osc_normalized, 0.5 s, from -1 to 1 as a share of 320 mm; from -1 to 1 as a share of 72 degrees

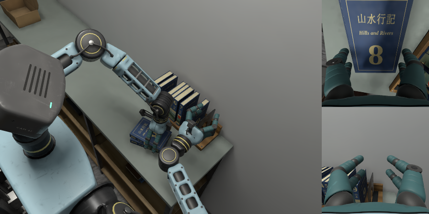R 553 -133 1051, 99 12 9, 12 -99 0, 50, tips 19 -33 131, 19 33 131, -19 33 131, -19 -33 131. L 452 -3 850, 0 0 -100, 96 28 0, 112, tips 19 66 131, 19 -66 131, -19 -66 131, -19 66 131. Base. Camera 34 -370 1748, 47 41 -78, 72 -69 7

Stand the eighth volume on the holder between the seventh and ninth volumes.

[0.000, 0.001, -0.001, 0.003, -0.002, 0.000, 0.09, 0.000, 0.000, 0.000, 0.000, 0.000, 0.000, 0.000, 0.000, 0.000, 0.000, 0.000, 0.000, 0.001, 0.000, -0.004, 0.000, 0.000, 0.000, -0.83, 0.000, -0.026, 0.001, 0.000, 0.028, 0.000, 0.000, 0.030, -0.002, 0.000, -0.028, 0.000, 0.000, 0.000, 0.000]
